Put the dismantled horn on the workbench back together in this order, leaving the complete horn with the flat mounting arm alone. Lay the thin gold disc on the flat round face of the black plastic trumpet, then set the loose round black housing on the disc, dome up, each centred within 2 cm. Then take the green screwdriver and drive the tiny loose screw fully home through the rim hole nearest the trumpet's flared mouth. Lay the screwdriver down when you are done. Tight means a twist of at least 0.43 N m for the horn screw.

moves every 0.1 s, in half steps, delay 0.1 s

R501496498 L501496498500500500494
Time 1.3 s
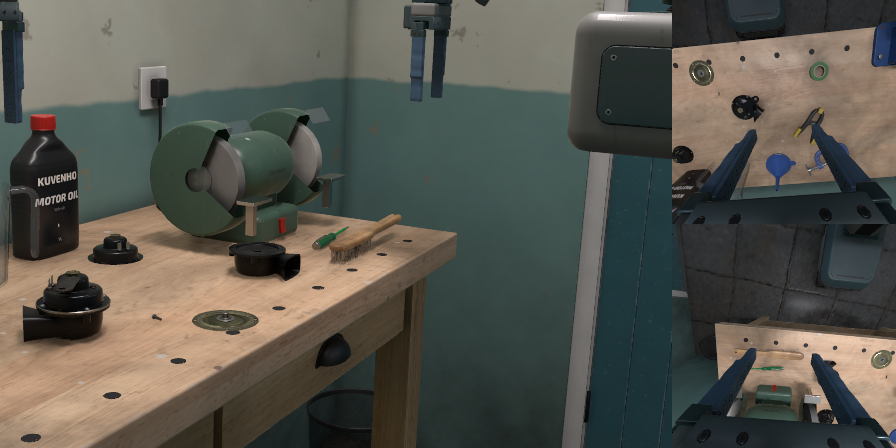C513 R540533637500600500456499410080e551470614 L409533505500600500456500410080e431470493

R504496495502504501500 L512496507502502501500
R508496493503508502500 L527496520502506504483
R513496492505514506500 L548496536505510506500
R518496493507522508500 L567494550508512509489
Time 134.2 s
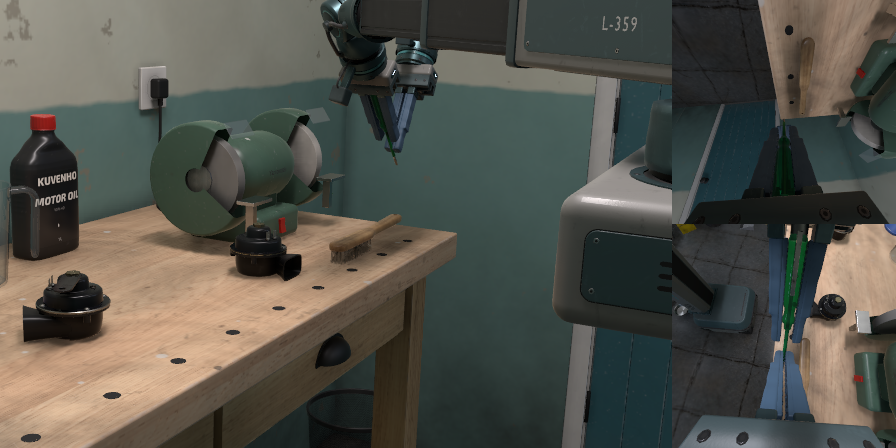C513 R527554639478587455410500544002e550500642 L525549633529577556411500545014e516500574

hold
hold
hold
hold
L487496468
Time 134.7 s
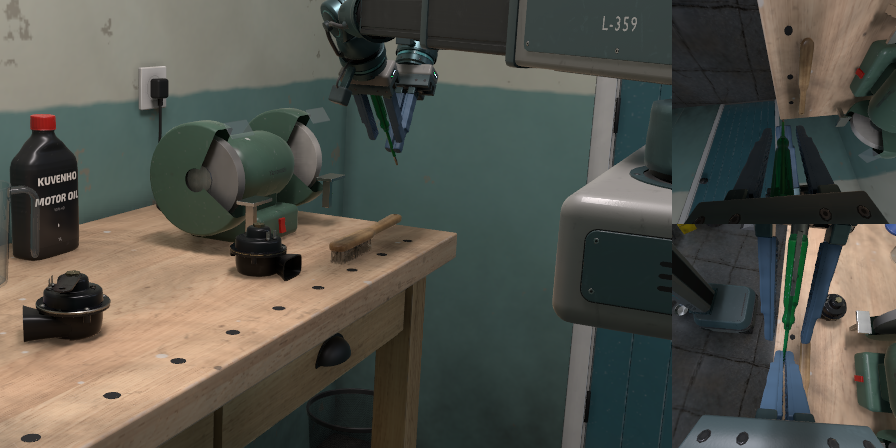C513 R528554639478587455410501544002e550500642 L525549633528578556410500545034e516500574

L470496436
L464494424
R498496499 L470496430
R496502512507500498500 L482496457
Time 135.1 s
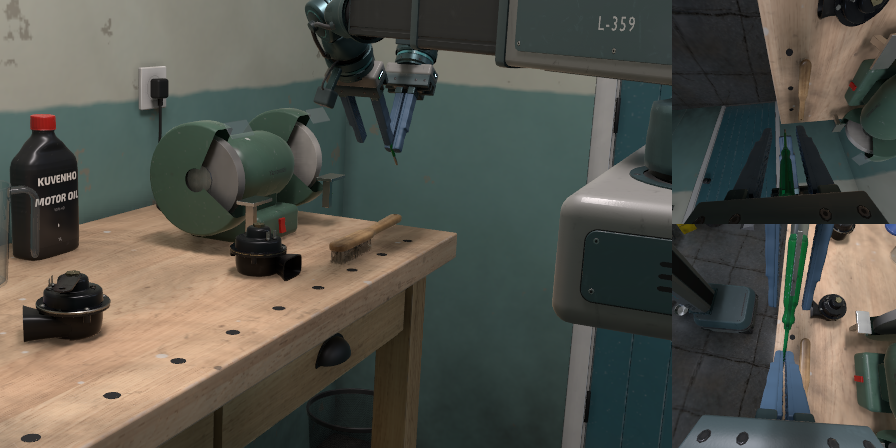C513 R527554639478587455410500544002e550500643 L518548619528577557410500545034e510500561

R491510526514498495500
R485518541522496491500 L500498497
R479522552528496489500
R477520558531496488500 L500496497
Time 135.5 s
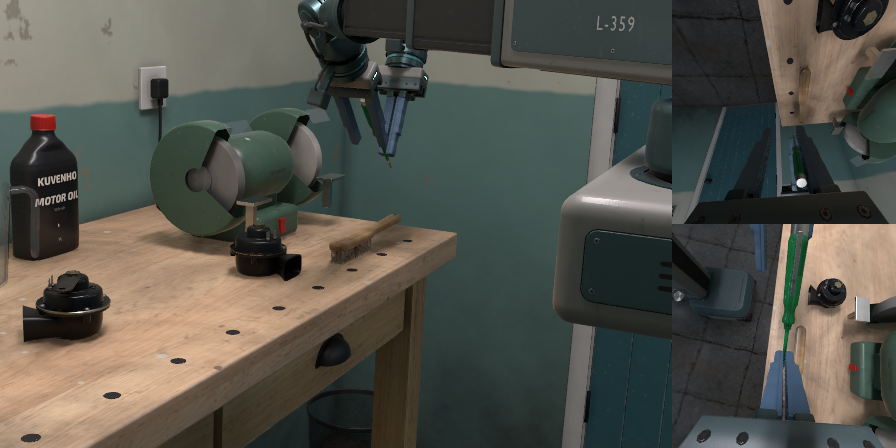C513 R524559648485593468409500542002e543500644 L517549618528578556410500545034e510500559

R479516559532496487500
R479512559532496487500
R479506559531496488500
R479502559531496488500
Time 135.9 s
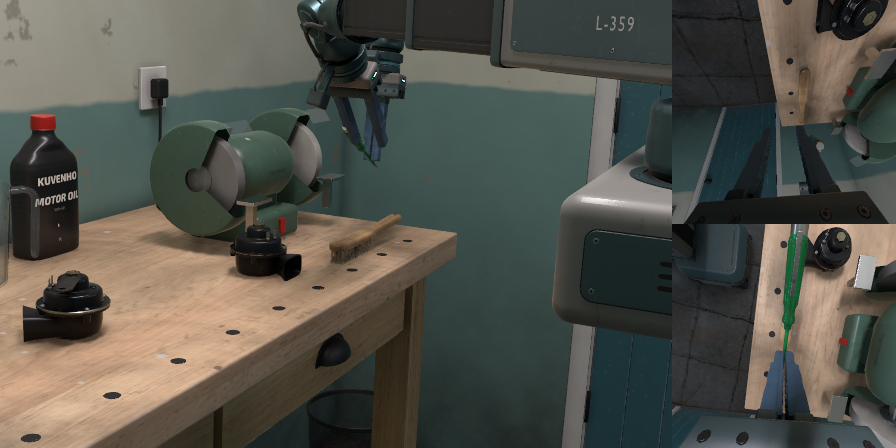C513 R519562661495599490408499539002e533500644 L517549618528577557410500545034e510500559

R479498559531496488500
R477492558531496488500
R477488558531496488500
R476482559532496487500
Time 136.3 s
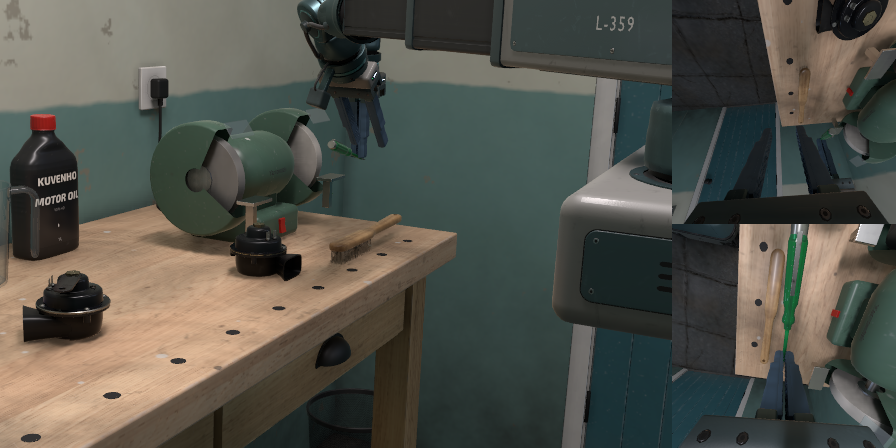C513 R514562675504599514407499536002e523500643 L517549618528578557410500545034e510500559

R477478558531496488500
R484480545524498491500
R487482530518498493500
R494486515
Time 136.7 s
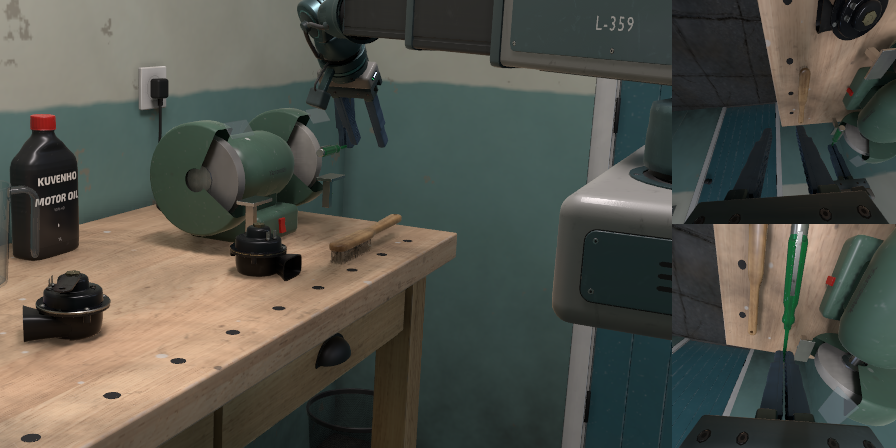C513 R509559686511594532406500534002e515500643 L517549618528577557410500545034e510500559

R499492502503500500500
R502494497
hold
hold
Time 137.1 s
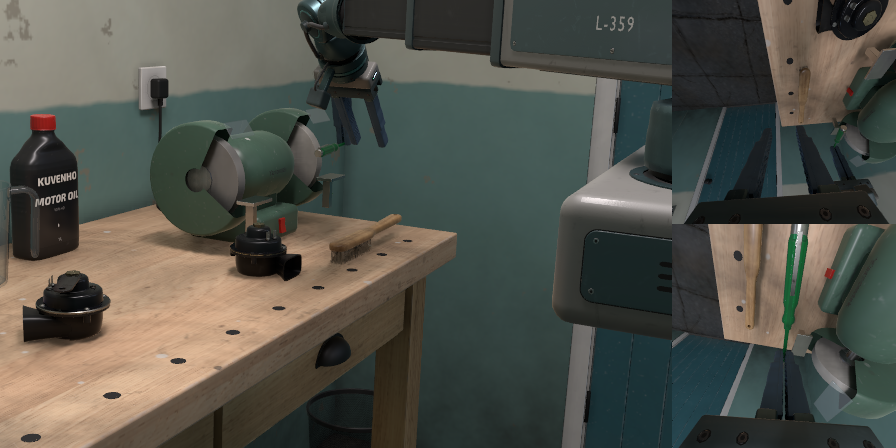C513 R509559686511594533406500534002e515500643 L517549618528577557410500545034e510500559

hold
R501498498 L501498496
R501506498e500512500 L501508496e500512500
R500518497e500524500 L501520498e502524501
R501532496e500534500 L501532498e500534503
R502542497e500542503 L501544498e502542504
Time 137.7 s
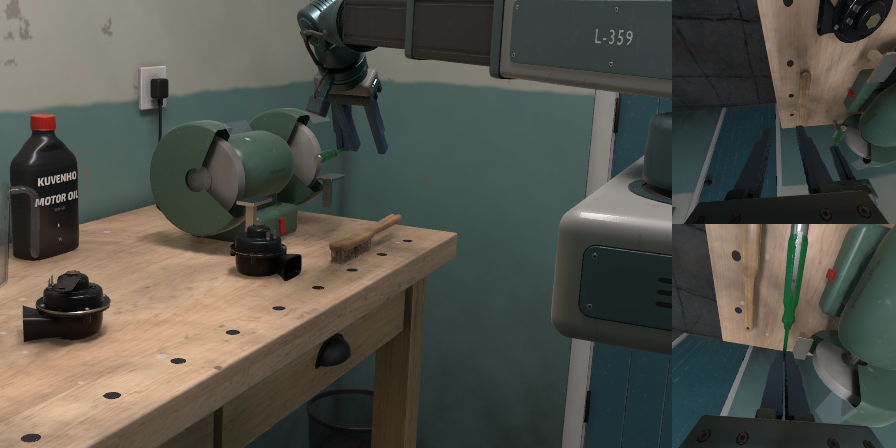C513 R509562686511594533406500534002e515502643 L517552618528578556410500545034e510502559

R501552498e502544507 L500552497e502544507
R500550497e500544507 L502550497e502544507
R500550497e500542503 L502548497e502542504
R501546496e500542500 L501546496e502542501
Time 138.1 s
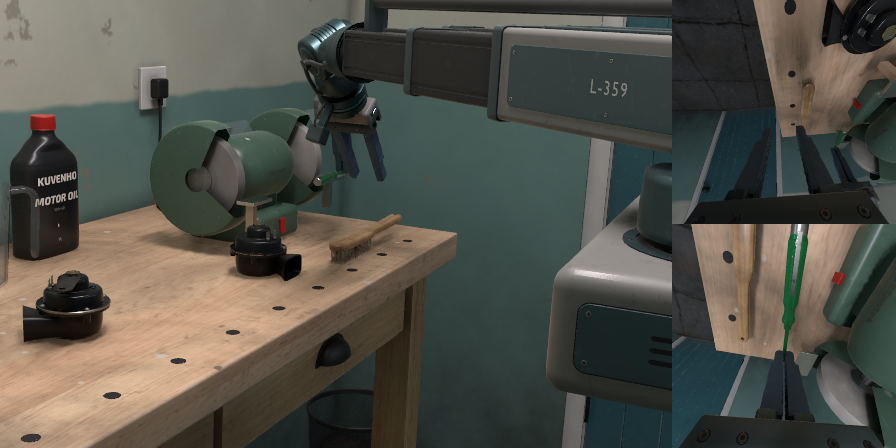C513 R509573686511594532406500534002e515512644 L518563618528579555410500545034e510512560

R502548497e502542501 L500548497e500542503
R501546498e500542500 L500546497e499542502
R501548498e499542502 L501546498e502542501
R500548497e499542502 L501546496e502542501
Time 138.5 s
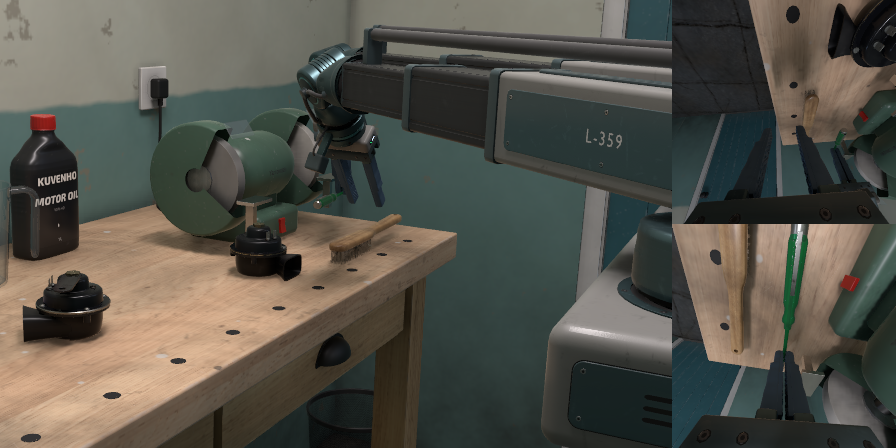C513 R509584686511594532406500534002e515525644 L517574618528579555410500545034e510525560

R500548497e499542502 L501546496e502542501
R501548496e500542500 L500546497e500542503
R502546497e500542500 L501546498e500542503
R501542498e500542497 L501540498e498542499
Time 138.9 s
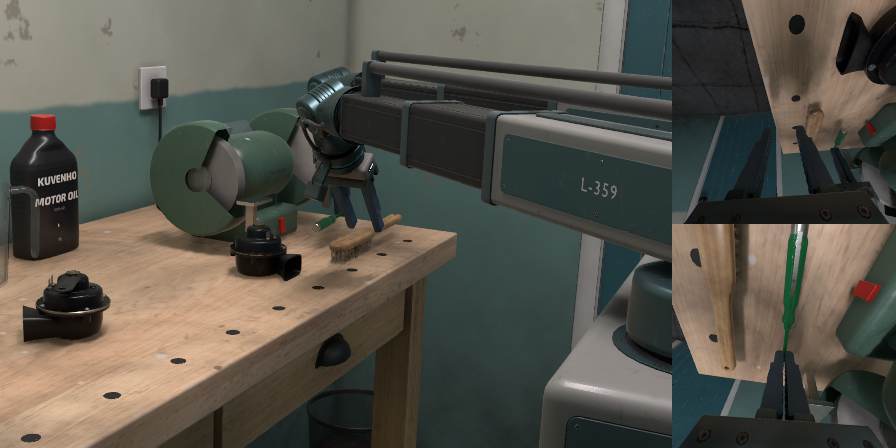C513 R509594686511594532406500534002e515535644 L517584618528579555410500545034e510535560

R501530498e496540495 L501530498e499540494
R500516497503500500500e498522496 L500516497e498522496
hold
hold
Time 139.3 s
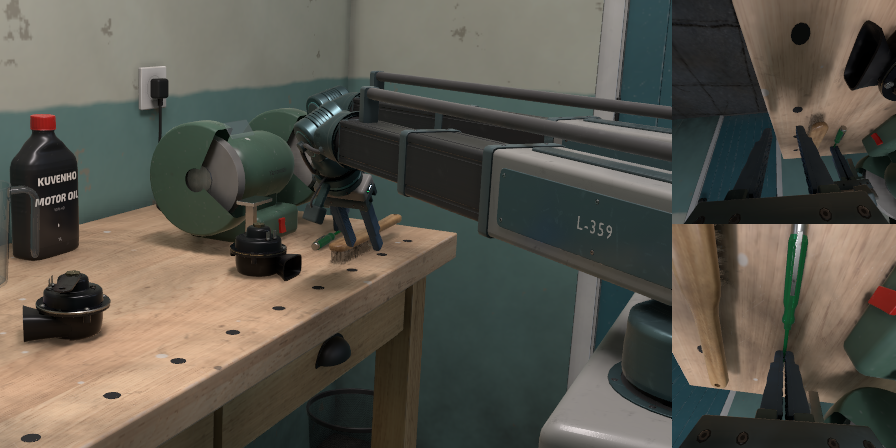C513 R509599686511594533406499534002e515540643 L517589618528578556410500545034e510540559

hold
hold
R501494498500500500522
hold
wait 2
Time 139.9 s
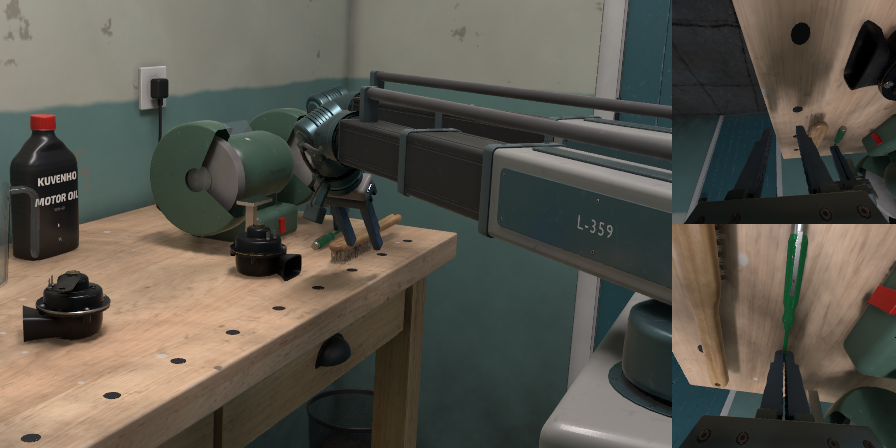C513 R509599686511594533406499534003e515540643 L517589618528578556410500545034e510540559

hold
hold
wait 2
R501490496 L502492497
R501478496e500484500 L502480497e500484500
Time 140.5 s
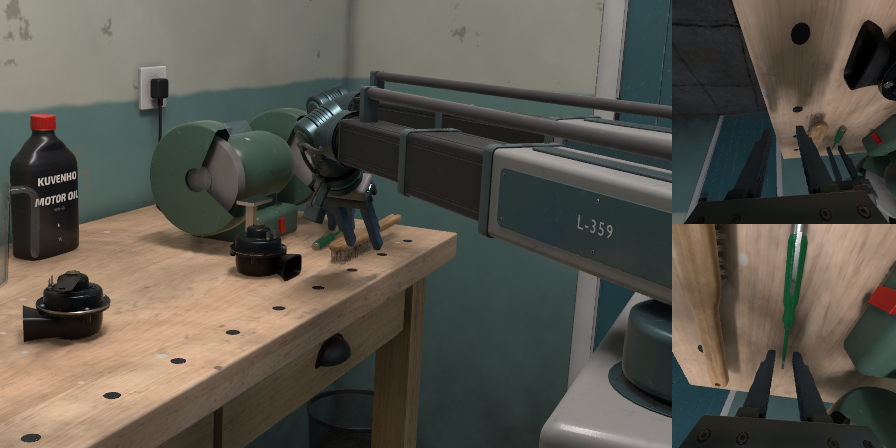C513 R509599686511594533406499534024e515540643 L517589618528578556410500545034e510540559

R501462498e499468502 L500462497e500468500
R501448498e498458499 L500448497e498458499
R501440498e496456495 L500442497e498456496
R500438497e498456493 L501440498e498456496
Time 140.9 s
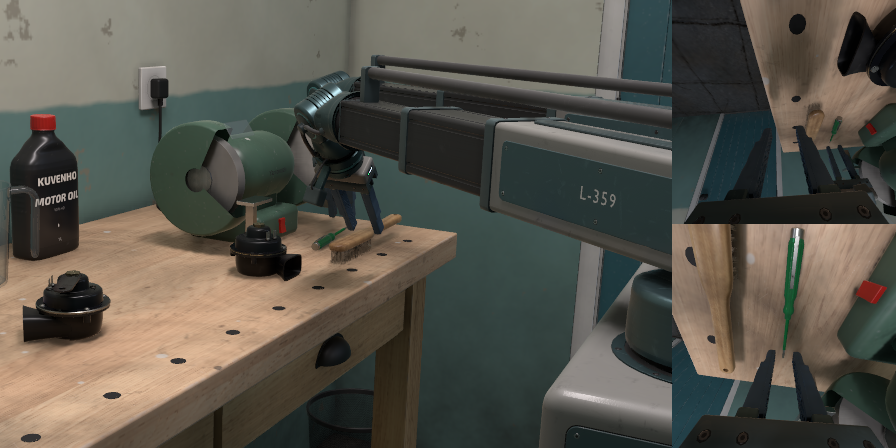C513 R509590686512593534406499534024e515531643 L517580618529577557410500545034e510531559

R500442497e498458496 L501444498e500458497
R501450498e500458503 L500454497e502458504
R501468498e502470507 L500472497e504470505
hold
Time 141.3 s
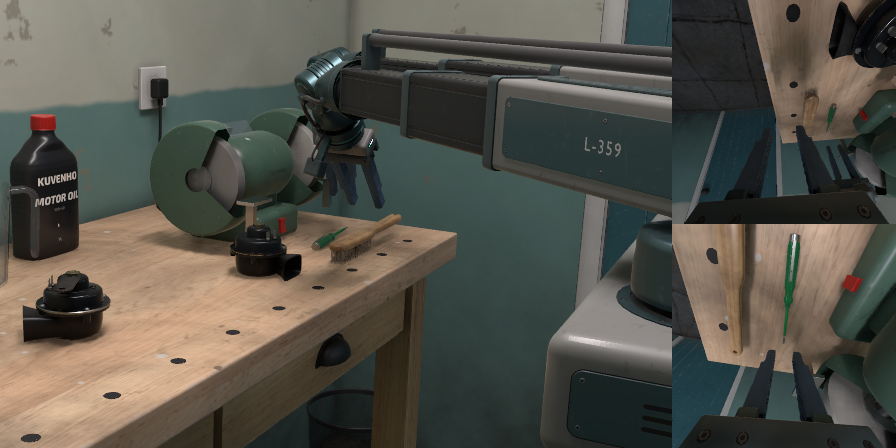C513 R509582686512594534406499534024e515524643 L517571618528577557410500545034e510524559

hold
hold
R502494497 L502496497
hold
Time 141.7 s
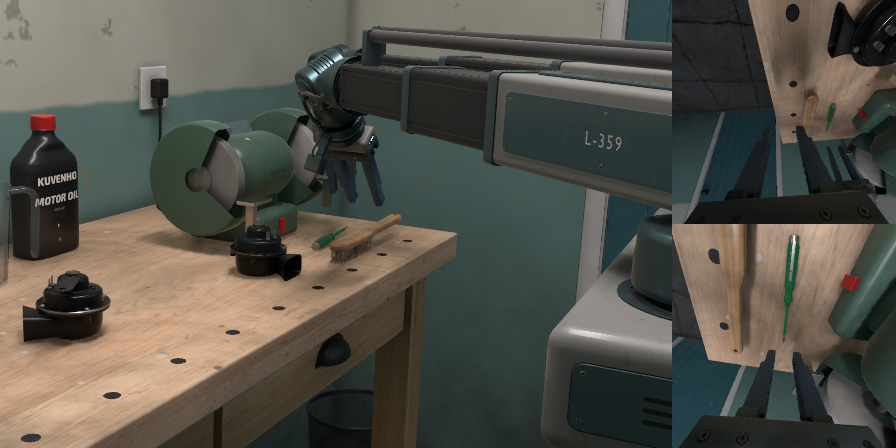C513 R509582686511594533406499534024e515522643 L517571618528578556410500545034e510522559

hold
hold
hold
hold
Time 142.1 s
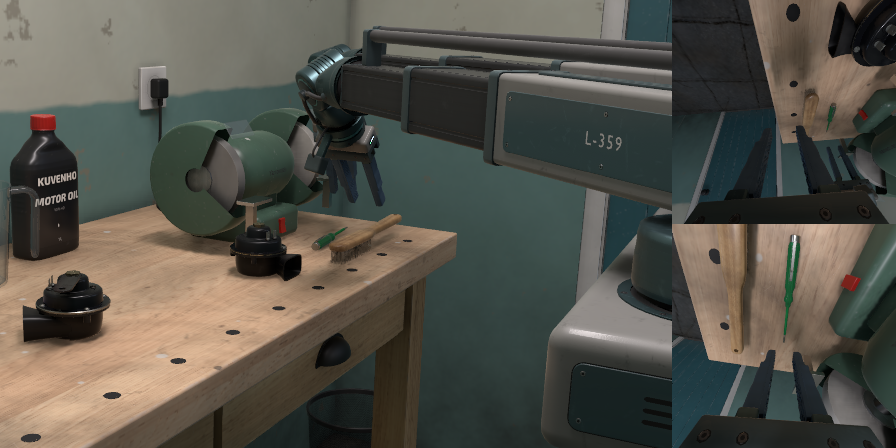C513 R509582686511594533406499534024e515522643 L517571618528578556410500545034e510522559

hold
hold
hold
hold
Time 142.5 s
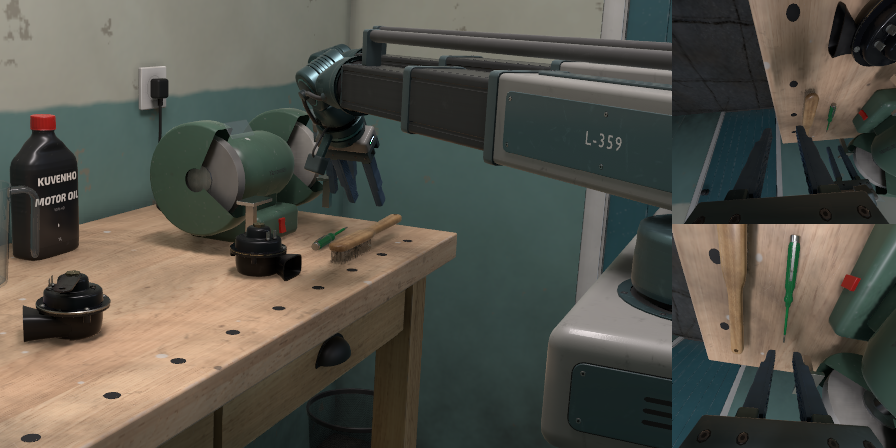C513 R509582686511594533406499534024e515522643 L517571618528578556410500545034e510522559

done
